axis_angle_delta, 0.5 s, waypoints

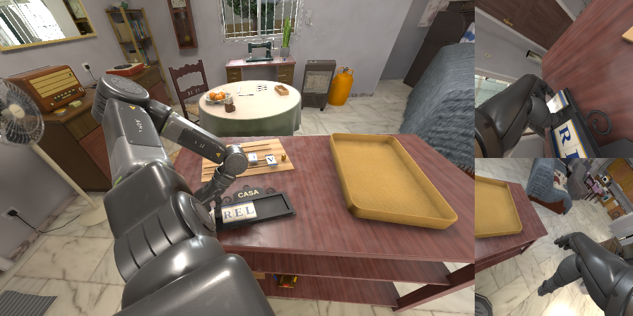R 462 -100 1186, 0 0 -100, 100 0 0, 96, tips 15 -12 123, 21 106 124, 4 106 125, -13 107 122, -28 104 102. L 112 428 827, -11 -25 -96, 95 -32 -3, 21, tips 14 -22 124, 15 -72 125, 7 -45 63, -10 -42 56, -22 -41 51. Base. Head 62 38. Camera 76 78 1340, 32 70 -64, 88 -47 -8

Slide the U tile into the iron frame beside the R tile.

right position: 0.0 0.0 0.0
left position: 2.5 -1.4 0.6; rotation: -0.42 -0.76 0.49 1.7; gripper: 2.8; thumb: 0.0 0.6 0.0; index: 0.0 -0.4 0.0; middle: 0.0 0.0 0.2; ring: 0.0 0.1 0.1; little: 0.1 0.1 0.1
base: 0.0 0.0 0.0
head: -0.2 0.0
